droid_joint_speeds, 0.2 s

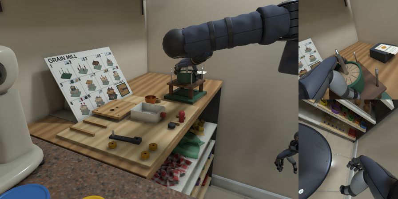R joints -24 12 -7 50 26 -10 -13, 96 -290 488, -37 0 -93, 93 0 -37, 60, tips 15 9 125, 21 84 126, 4 85 125, -12 85 122, -28 87 109. L joints 76 41 -97 114 19 -59 107, 567 63 1025, 25 -35 -90, -97 -9 -23, 96, tips 19 8 124, 21 -110 122, 4 -109 124, -14 -104 122, -28 -101 104. Torso joints 799. Camera -155 956 1308, 71 -61 -35, -65 -76 -1

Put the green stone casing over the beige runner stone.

[0.00, 0.00, 0.00, 0.00, -0.01, 0.00, 0.00, 0.37, 0.000, 0.000, 0.000, 0.000, 0.000, 0.000, 0.000, 0.000, 0.000, 0.000, 0.000, 0.000, 0.000, 0.000, 0.000, -0.15, 0.01, 0.03, 0.07, -0.40, -0.10, 0.21, 0.09, 0.000, 0.000, 0.000, 0.000, 0.000, 0.000, 0.000, 0.000, 0.000, 0.000, 0.000, 0.000, 0.000, 0.000, 0.000, 0.000]
